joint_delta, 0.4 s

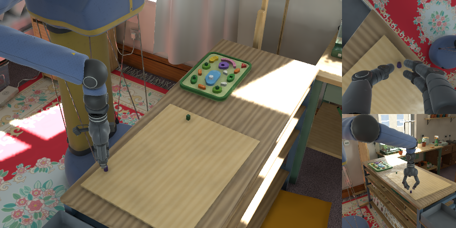R joints 106 76 -124 112 -72 -4 -15, 586 -576 70, 0 -1 -100, -75 66 0, 22, tips 0 -23 177, 15 21 178, -15 22 178. Torso joints 788. Base. Camera 1455 -1329 1185, -47 62 -63, 79 61 1

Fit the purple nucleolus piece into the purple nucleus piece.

R498499500500502500501500t500500500i500500500m500500500
